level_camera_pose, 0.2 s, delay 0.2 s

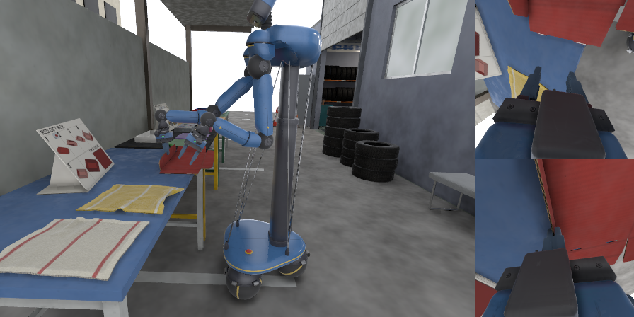R -420 377 1496, 11 99 -1, 99 -11 4, 2. L -246 333 1208, -49 87 1, 87 49 -1, 52. Base. Camera 1232, 1 26 97, 100 -3 0
R395594624511599499599489504002 L439583552451587501587549499052 B500500500

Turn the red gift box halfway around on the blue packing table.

R395594626511599500599489497001
